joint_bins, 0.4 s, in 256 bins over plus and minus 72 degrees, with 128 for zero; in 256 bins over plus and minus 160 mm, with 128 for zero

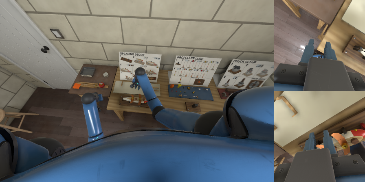R joints -14 19 88 4 -105 53, 536 -80 123, 2 8 -100, -60 -79 -8, 22. L joints 6 -9 124 0 -91 0, 456 254 157, 42 4 -91, 10 -99 0, 28. Torso joints 775. Camera 95 -10 863, 48 -7 -87, -15 -99 0

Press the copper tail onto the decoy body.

136 136 115 132 134 49 60 128 128 128 128 128 128 76 128
